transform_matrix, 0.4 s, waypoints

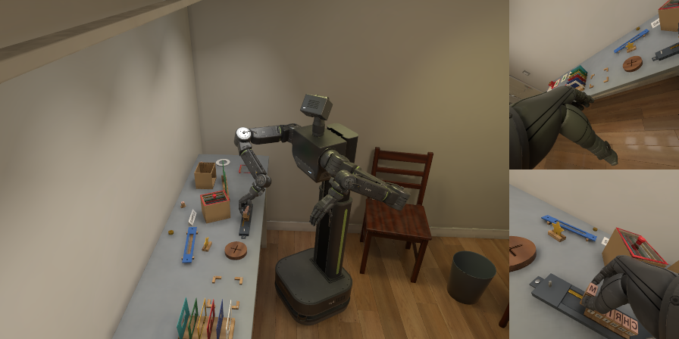R 489 11 935, 15 29 -95, 87 -50 -1, 9, tips 12 23 105, 13 54 106, 6 36 60, -8 34 53, -18 33 48. L 302 422 1128, 0 0 -100, -100 0 0, 81, tips 13 10 103, 18 -89 104, 3 -90 105, -11 -90 102, -24 -88 86. Base. Camera 1054 1402 2079, -36 -79 -50, -91 42 -2
right matrix: 0.477 0.866 0.151 0.489 0.817 -0.500 0.287 0.011 0.324 -0.013 -0.946 0.935; gripper: 0.009; thumb: 0.012 0.023 0.105; index: 0.013 0.054 0.106; middle: 0.006 0.036 0.060; ring: -0.008 0.034 0.053; little: -0.018 0.033 0.048
left matrix: 0.000 -1.000 -0.002 0.302 -1.000 0.000 -0.002 0.422 0.002 0.002 -1.000 1.128; gripper: 0.081; thumb: 0.013 0.010 0.103; index: 0.018 -0.089 0.104; middle: 0.003 -0.090 0.105; ring: -0.011 -0.090 0.102; little: -0.024 -0.088 0.086
base: 0.000 0.000 0.000

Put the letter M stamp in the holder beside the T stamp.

right matrix: 0.475 0.866 0.158 0.487 0.816 -0.500 0.288 0.010 0.329 -0.008 -0.944 0.909; gripper: 0.007; thumb: 0.012 0.025 0.105; index: 0.013 0.052 0.105; middle: 0.005 0.037 0.060; little: -0.017 0.033 0.049
